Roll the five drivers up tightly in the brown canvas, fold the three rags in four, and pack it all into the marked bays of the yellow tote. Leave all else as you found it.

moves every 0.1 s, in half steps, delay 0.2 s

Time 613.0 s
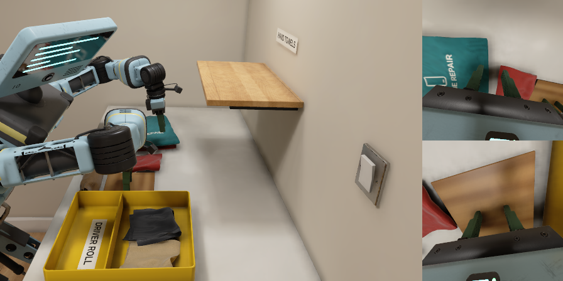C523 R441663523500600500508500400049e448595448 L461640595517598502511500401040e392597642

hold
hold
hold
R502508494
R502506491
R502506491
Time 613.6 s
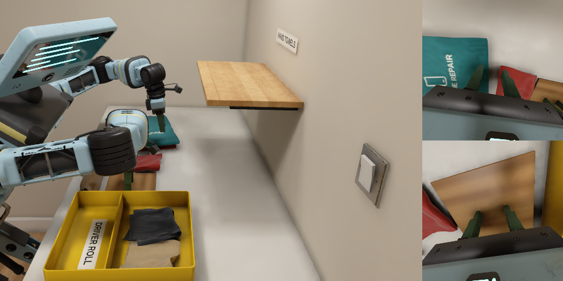C523 R442663523499600500508500400049e449595447 L461640595517598502511500401040e392597642

R501508493
R501508493
hold
hold
hold
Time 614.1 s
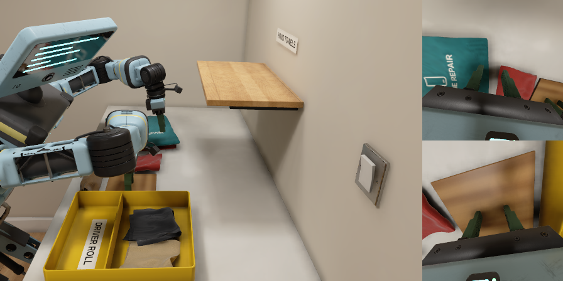C523 R442663521500600500508500400049e449595445 L461640595517598502511500401040e392597642

R500494497
R500480500
R504468517503498500500
R508464536503494500496
R511470557503492500500
R515478571503492500500e493492566
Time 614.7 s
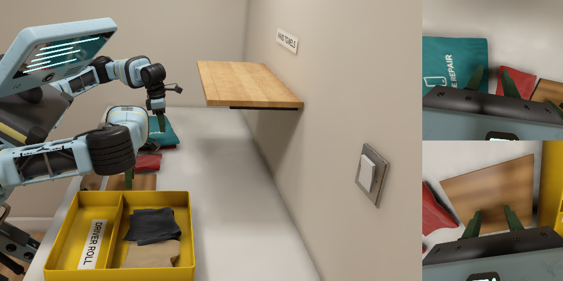C523 R443659523499600501509501400049e448593446 L461640595517598502510501401040e392597642

R515488574503492500500
R512494572503492500496
R509500569503492500500
R510506565504492498500
R508508552
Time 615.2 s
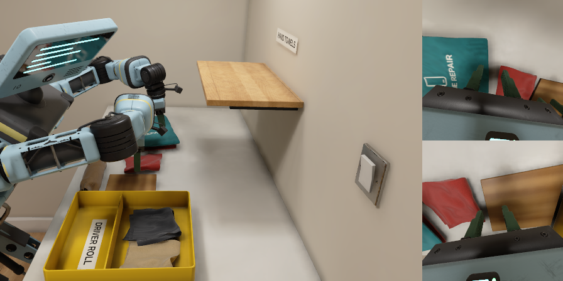C523 R446654542499600503516503401041e446593461 L461640595517598502511501401040e392597642

R505506539503496500500e490504536
R503504521
hold
hold
hold
